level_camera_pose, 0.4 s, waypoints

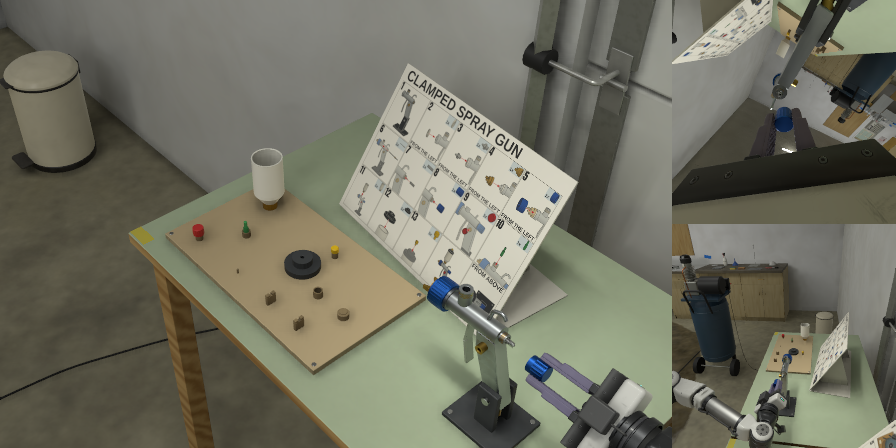R 262 853 700, -65 2 76, -57 66 -49, 23. Base. Camera 1030, 0 65 76, 100 1 0
R566713425435502576443566451023 B500500500

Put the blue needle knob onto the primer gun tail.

R564714428435500576443567452014
